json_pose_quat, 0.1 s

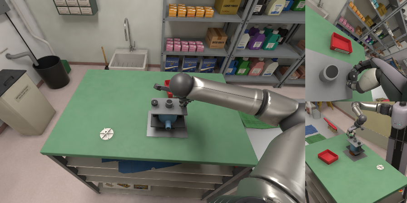R 451 -305 155, 0 0 -100, 52 -85 0, 20, tips 12 22 104, 20 55 106, 5 55 105, -9 34 51. Base. Head -22 48. Camera 124 -32 617, 62 -25 -74, -38 -93 0
{"arm": {"position": [0.451, -0.305, 0.155], "rotation": [0.001, -0.963, -0.271, 0.001], "gripper": 0.020, "thumb": [0.012, 0.022, 0.104], "index": [0.020, 0.055, 0.106], "middle": [0.005, 0.055, 0.105], "ring": [-0.009, 0.034, 0.051]}, "base": [0.000, 0.000, 0.000], "head": [-0.385, 0.837]}

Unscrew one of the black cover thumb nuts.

{"arm": {"rotation": [0.001, -0.959, -0.282, 0.001], "gripper": 0.005, "thumb": [0.014, 0.036, 0.100], "index": [0.019, 0.045, 0.103], "middle": [0.005, 0.050, 0.102], "ring": [-0.009, 0.034, 0.049]}}
